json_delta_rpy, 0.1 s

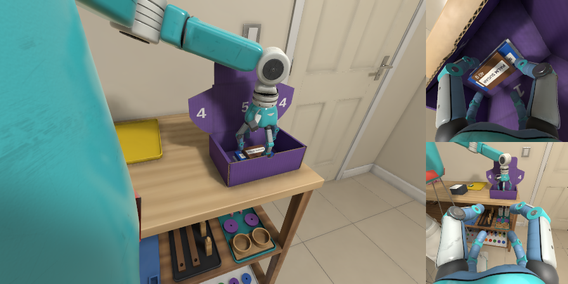R 343 -182 206, 10 98 -15, 68 -18 -71, 60, tips 0 -37 123, 36 0 123, 0 36 123, -37 0 123. L 463 375 66, 3 8 -100, -97 23 -1, 80, tips 0 46 124, 46 0 123, 0 -47 123, -45 0 123. Base. Head 57 31. Camera 125 76 338, 46 72 -52, 84 -54 0

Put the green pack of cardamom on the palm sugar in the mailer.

{"right": {"grip": 0.48}, "left": {"position": {"x": -7.2, "y": 0.5, "z": 19.8}, "rotation": {"roll": -0.1, "pitch": -0.1, "yaw": -0.2}, "grip": 0.62, "ring": {"ring_x": 1.0, "ring_y": 0.0, "ring_z": 0.1}}}
